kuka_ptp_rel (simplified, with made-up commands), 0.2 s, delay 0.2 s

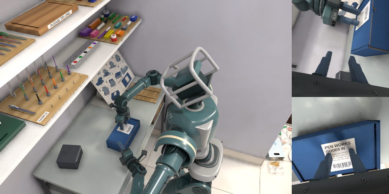R joints 78 19 -84 96 79 -92 76, 436 -27 838, -1 1 -100, -2 -100 -1, 40. L joints 50 78 -103 139 -71 -40 36, 371 155 887, 80 -59 -9, -10 1 -100, 40. Torso joints 325. Base. Camera -53 819 1984, 27 -68 -68, -93 -36 -1

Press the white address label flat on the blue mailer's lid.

R: PTP_REL {A1 -0.18, A2 0.70, A3 -0.98, A4 2.94, A5 -3.52, A6 1.32, A7 2.32}
L: PTP_REL {A1 0.03, A2 0.27, A3 0.10, A4 -0.06, A5 -0.29, A6 0.21, A7 0.48}
